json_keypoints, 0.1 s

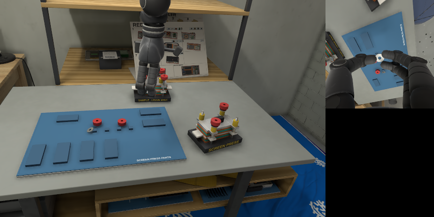R 708 -85 178, 2 0 -100, -68 73 -1, 10, tips 0 -19 159, 15 14 160, -15 13 160. Base. Camera 170 296 522, 66 -54 -52, -60 -80 7
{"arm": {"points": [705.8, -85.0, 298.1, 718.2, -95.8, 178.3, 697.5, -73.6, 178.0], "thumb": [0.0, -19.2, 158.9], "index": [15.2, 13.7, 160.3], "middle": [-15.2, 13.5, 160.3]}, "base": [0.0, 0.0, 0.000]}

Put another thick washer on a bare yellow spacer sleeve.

{"arm": {"points": [677.9, -132.9, 296.2, 684.9, -140.9, 176.3, 672.5, -125.3, 176.2], "thumb": [0.0, -15.4, 157.6], "index": [15.2, 10.8, 159.0], "middle": [-15.2, 10.6, 159.1]}, "base": [0.0, 0.1, 0.000]}
